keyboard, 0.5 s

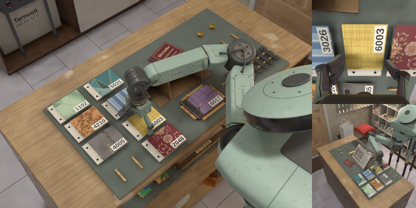R -72 1162 787, 0 100 0, 66 0 -75, 105. Base. Camera 1198, -1 80 60, 100 1 0

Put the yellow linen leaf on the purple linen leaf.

> d1 f6 x15
